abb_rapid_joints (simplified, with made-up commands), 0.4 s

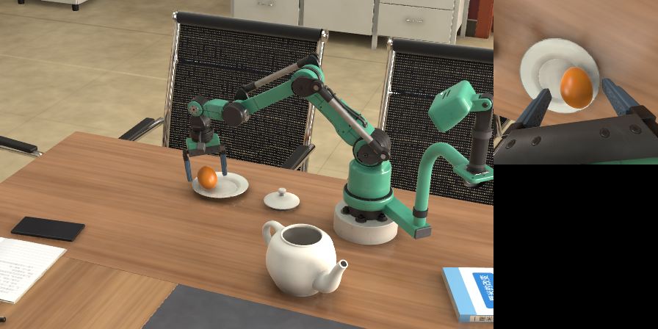R joints 48 51 122 -3 95 54, 265 -314 47, -10 2 -99, 97 -21 -10, 76. Camera 896 1375 951, -36 -82 -44, -92 40 1
MoveAbsJ [48.3,50.7,121.8,-3.5,94.6,54.0], v10, fine, tool0;
g_MoveTo 75.7;

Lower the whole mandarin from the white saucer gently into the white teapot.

MoveAbsJ [47.7,54.7,121.7,-5.4,97.4,54.4], v40, fine, tool0;
g_MoveTo 69.7;
